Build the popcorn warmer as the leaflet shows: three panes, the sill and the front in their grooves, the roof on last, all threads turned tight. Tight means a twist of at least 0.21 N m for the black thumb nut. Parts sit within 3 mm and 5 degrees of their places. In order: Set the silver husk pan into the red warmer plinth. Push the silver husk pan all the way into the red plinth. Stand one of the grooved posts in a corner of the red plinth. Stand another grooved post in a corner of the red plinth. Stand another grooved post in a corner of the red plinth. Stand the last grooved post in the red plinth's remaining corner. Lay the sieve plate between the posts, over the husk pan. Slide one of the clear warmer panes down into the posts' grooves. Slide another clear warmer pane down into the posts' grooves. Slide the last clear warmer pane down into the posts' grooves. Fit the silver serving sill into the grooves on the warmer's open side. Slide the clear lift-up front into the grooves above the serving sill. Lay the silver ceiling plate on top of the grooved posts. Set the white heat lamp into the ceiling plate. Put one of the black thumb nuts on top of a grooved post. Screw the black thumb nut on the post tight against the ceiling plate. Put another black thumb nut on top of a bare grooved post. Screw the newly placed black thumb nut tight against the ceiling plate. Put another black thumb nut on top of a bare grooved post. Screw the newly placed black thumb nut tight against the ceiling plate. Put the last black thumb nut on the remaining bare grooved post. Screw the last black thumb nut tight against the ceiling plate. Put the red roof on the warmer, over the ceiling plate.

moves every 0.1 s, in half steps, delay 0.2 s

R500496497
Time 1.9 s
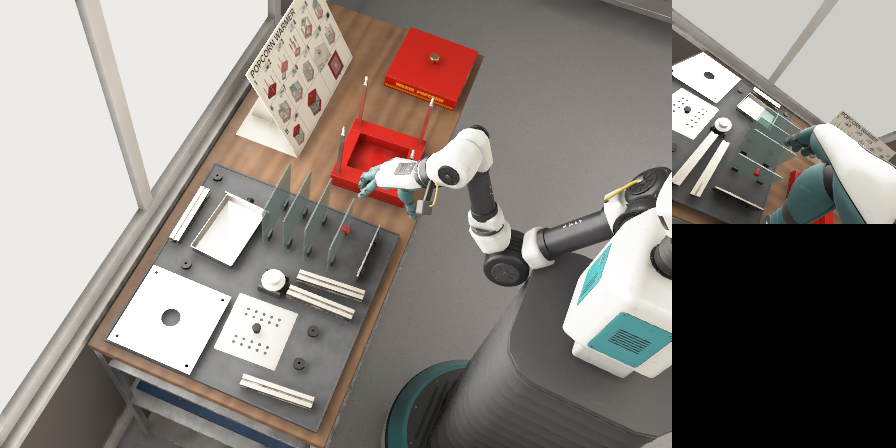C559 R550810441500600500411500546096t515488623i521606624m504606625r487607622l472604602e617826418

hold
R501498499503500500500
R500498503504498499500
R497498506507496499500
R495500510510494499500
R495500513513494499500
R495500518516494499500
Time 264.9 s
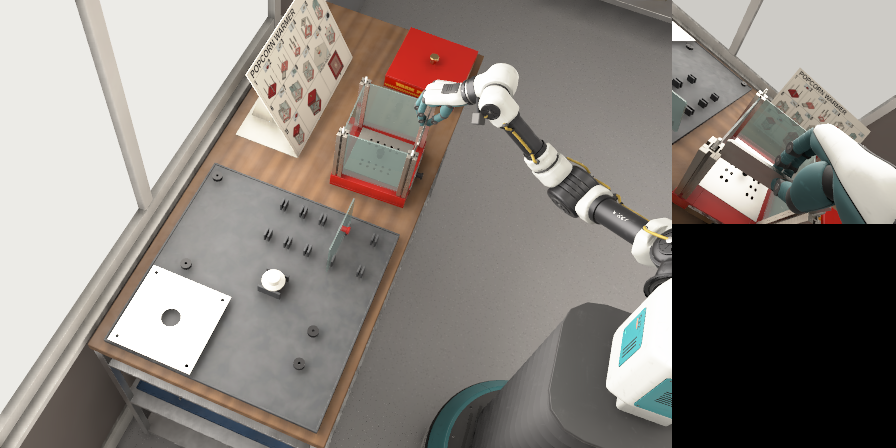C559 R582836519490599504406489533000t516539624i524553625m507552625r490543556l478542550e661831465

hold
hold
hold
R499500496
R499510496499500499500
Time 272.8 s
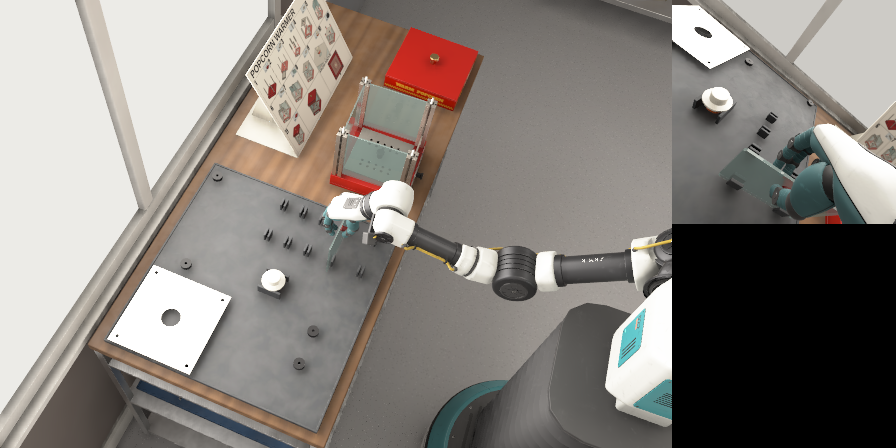C559 R530868457498600501408498540013t515532624i524560626m507560625r490540566l479539560e624836414

Rt500503501i500494500m500495500
Rt500503501i500494500m500495500
Rt500504500m500495500
Rm500499499
Rt501510497i498494498m499496498r500500499l500500499
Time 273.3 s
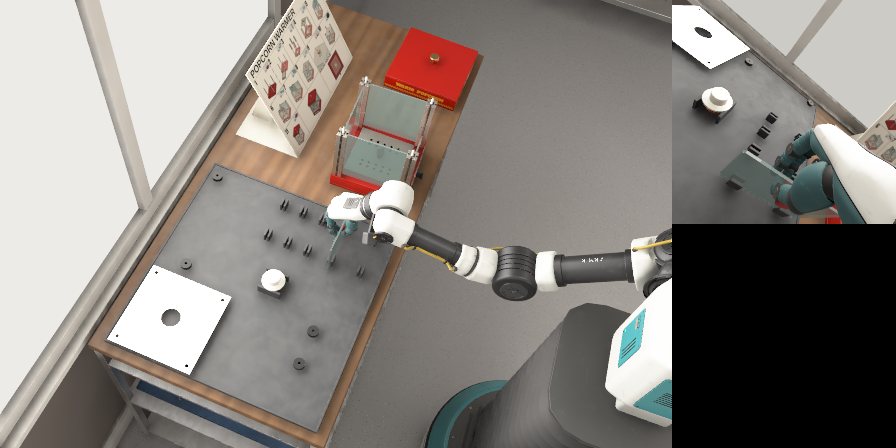C559 R530868457498600501408497540002t515536625i525553626m507553626r490540566l479539560e624836414

Rt502519493i497491496m499493495r500500497l500500498
R500496497t503524490i496488494m499489494l501500497
R500486497r500500497
R500474497t503523490i496487495r500500497l501501497
R503456497r500500497
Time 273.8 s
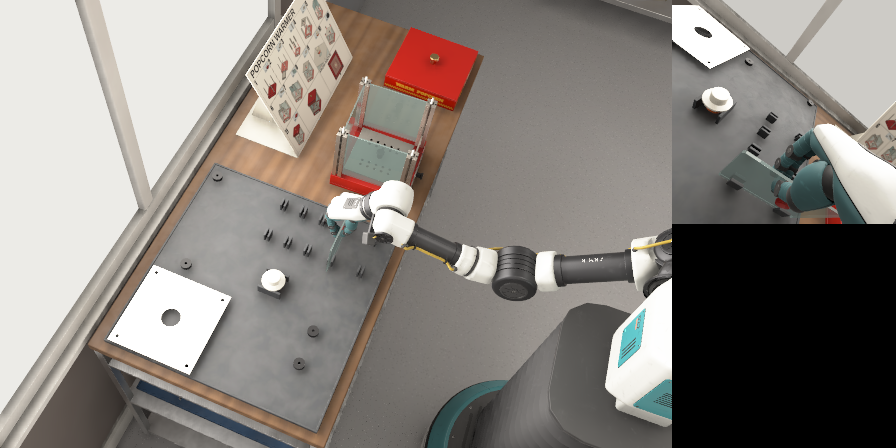C559 R530867457498600501408498540000t515538624i524551625m508552625r490540563l479539557e624835414

R503446497r500500497l500500498
R500450497r500500497l500500498
R500464497
hold
R503490497m497489495r500501498l500501498
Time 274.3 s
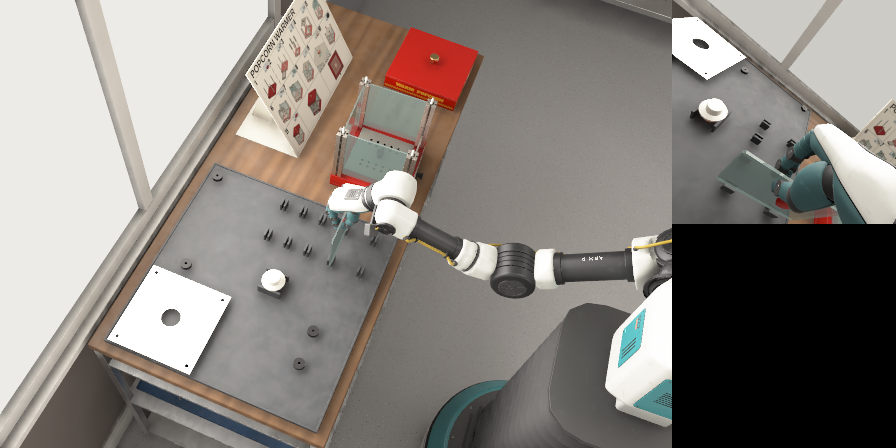C559 R530857457498600501408497540000t515538624i523551626m508552625r490540559l479540553e622832414

R503496497
hold
Rr499501499l500501499
hold
R501494499
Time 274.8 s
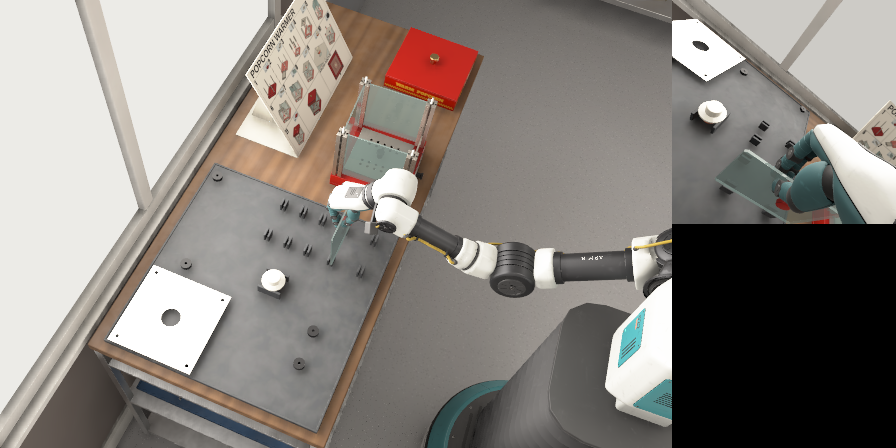C559 R530856457498600501408498540000t514538624i523551626m505552626r490541556l478541551e622832414

R501482499t503523491m500489494r500502499
R503466500
R510442505
R519422512501500501500
R529402522503500506500
R537394531504498507500
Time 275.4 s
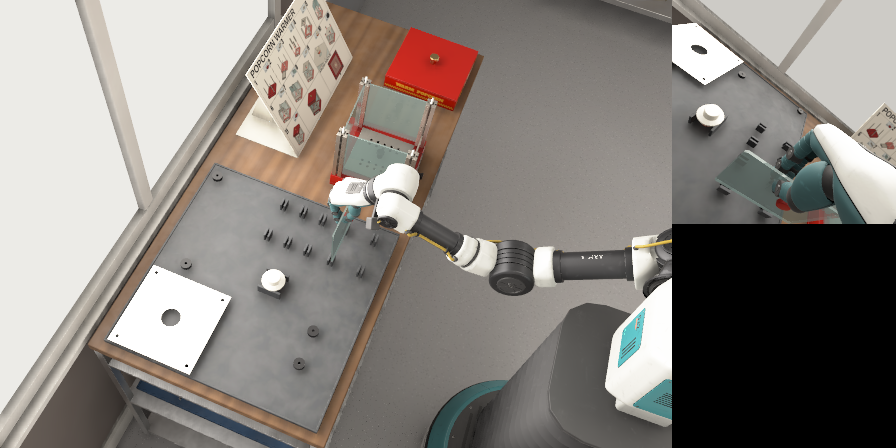C559 R531849458498600501408497540000t514538624i523551626m504551626r490543556l478541551e620830416

R546390540504498507500
R552390544504498507500
R555398547504498507500
R558402550504498510500
R564410553504498510500
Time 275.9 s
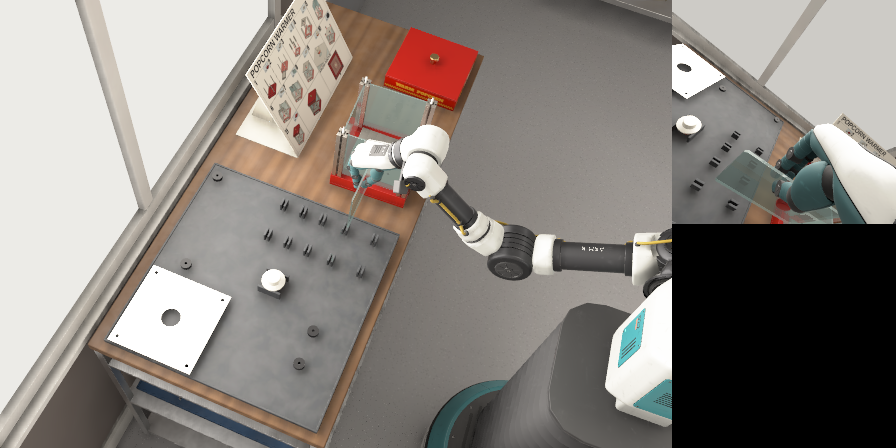C559 R542822468491599505408490539000t514538624i523551626m504551626r490543556l478541551e621825426

R569416559505498511500
R574428564505498511500
R579442569505498511500
R584460575507498513500
R587482578507498516500
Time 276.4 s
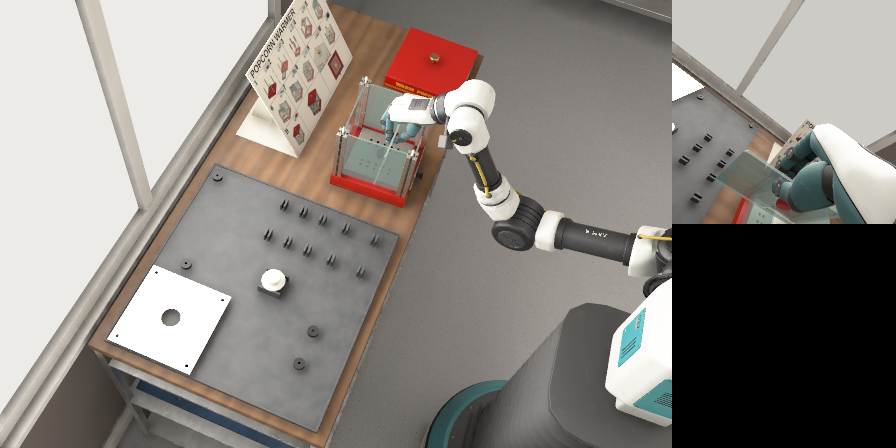C559 R559801484480598509409479536000t514538624i523551626m504551625r490543556l478541551e629822444

R588506576507498516500t502523491
R586522573507498513500
R573536560505498511500
R558540547504498510500
R537536528501498507500
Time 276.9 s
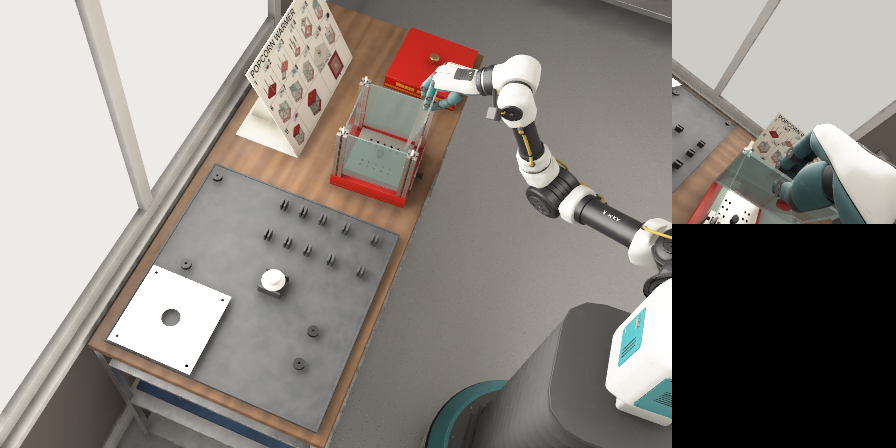C559 R580802505469594514412465533000t513538624i523551626m504551625r490543556l478541551e664828468

R521526516501500504500
R508516506
R503506500
R501500499
hold
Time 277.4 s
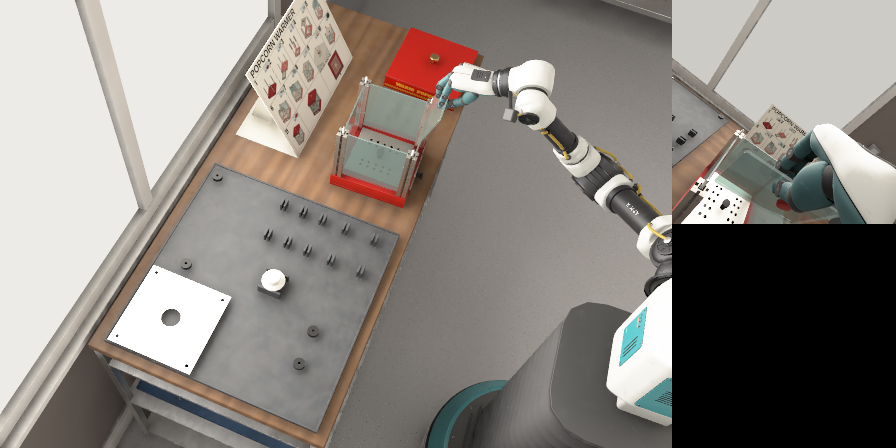C559 R588810511464592515414461532000t513538624i523551626m504551626r490543556l478541551e682828473

hold
hold
R499502496
R497508497
R497516497
R499520499500502500500
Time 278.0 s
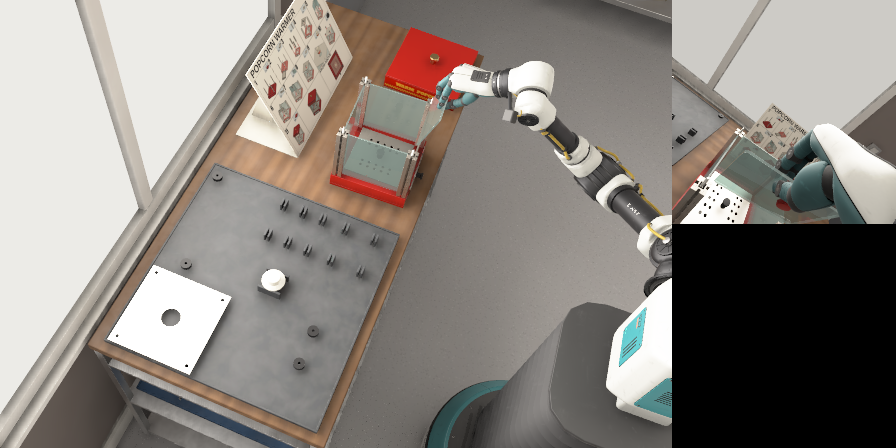C559 R587811511464592515414461532000t513538624i523551626m504551626r490543556l478541551e682828473

R500518497
R500510497
hold
hold
hold
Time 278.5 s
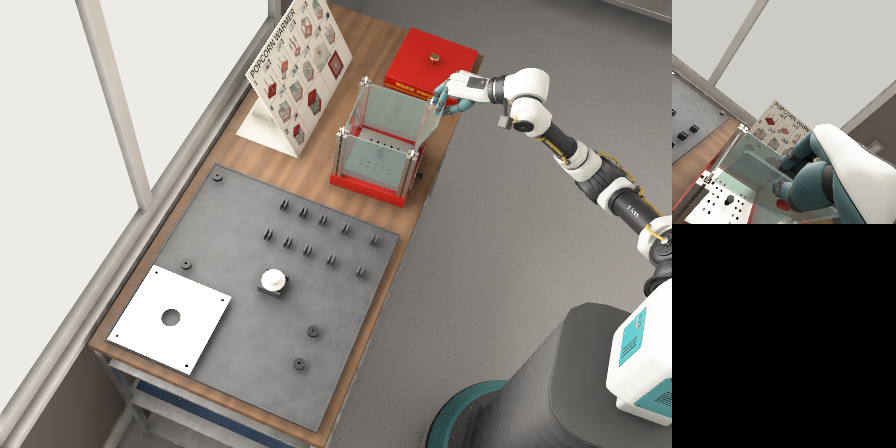C559 R587816512464592516414461533000t513538624i523551626m504551626r490543556l478541551e683830472

hold
R500496497
R500498497
R500500497t501523491m501489493
R500502497
R502502496
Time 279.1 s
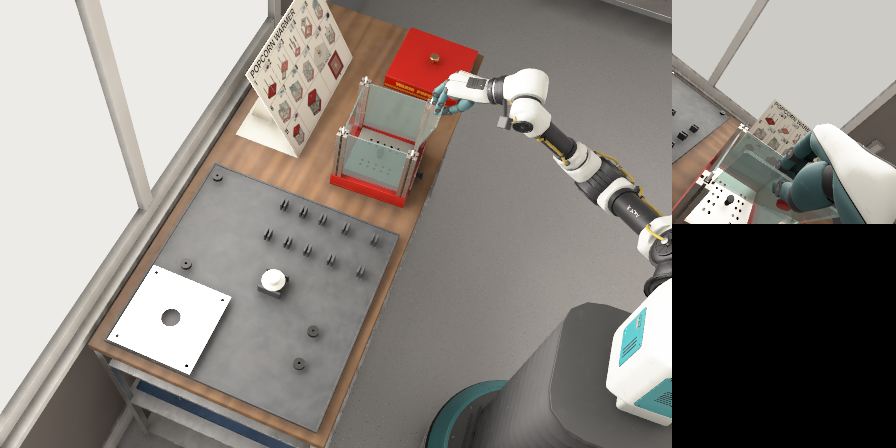C559 R587817512464592516414461533000t513538624i523551626m504551625r490543556l478541551e683830472

R504500496
R506498495
R506498495
R504498496
R499496501499500496500
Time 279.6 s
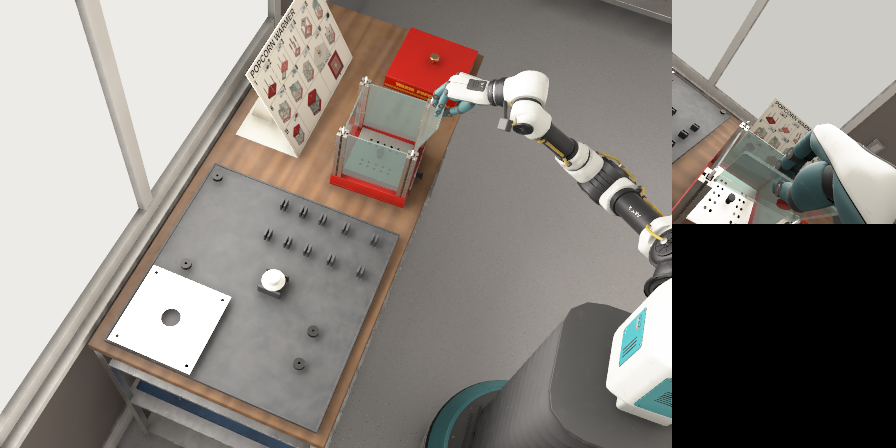C559 R587818511464592516414461533000t513538624i523551626m505551625r490543556l478541551e685830472

R490494504495500489500
R479494504493500481500
R470496506492500474500
R464498509491500470500
R464502509490500469500
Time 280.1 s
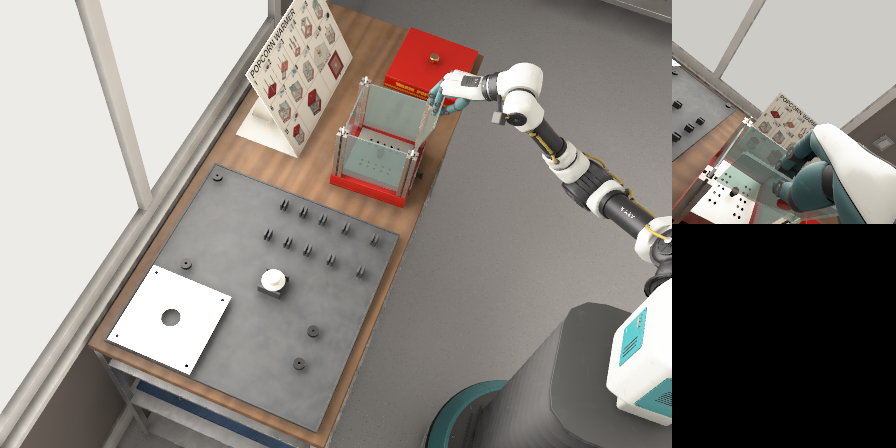C559 R584818513476596511410473535000t513538624i523551626m505551625r490543556l478541551e668830468

R477502505492500480500
hold
hold
hold
hold
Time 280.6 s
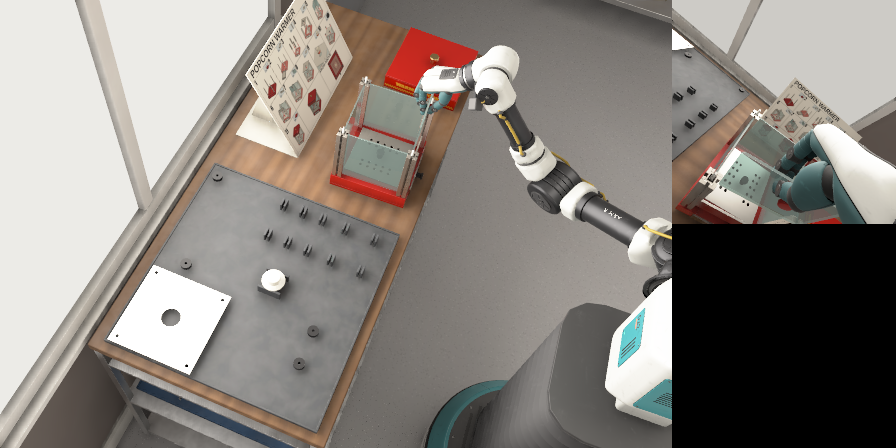C559 R579818514490599505407489536000t513538624i523551626m505551625r490543556l478541551e652824464

R500490497
R500482494
R503476494501500501500
R506476495503500506500
R516484493505500514500
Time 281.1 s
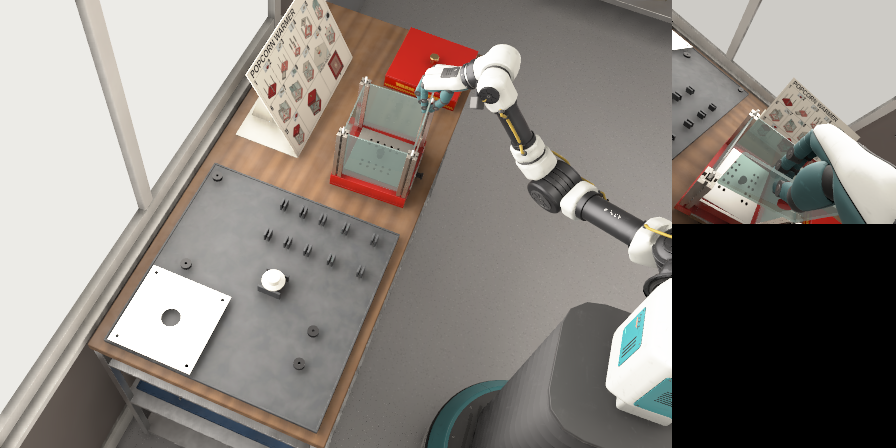C559 R580816514490599506407488536000t513538624i523551626m505551625r490543556l478541551e651824464

R526494489508500523500
R533500488509500527500
R532500487510500529500
R524502488508500523500
R516500488505498517500
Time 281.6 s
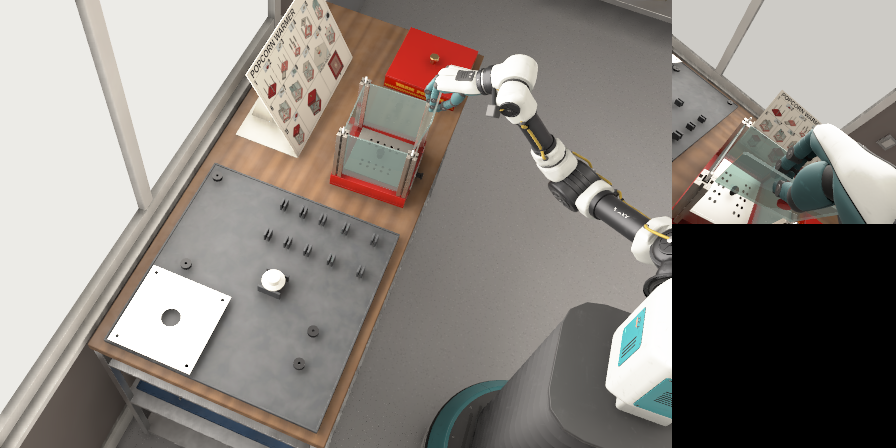C559 R585815513471595513412468534000t513538624i523551626m505552625r490543556l478541551e673830470

R507498490
hold
hold
hold
hold
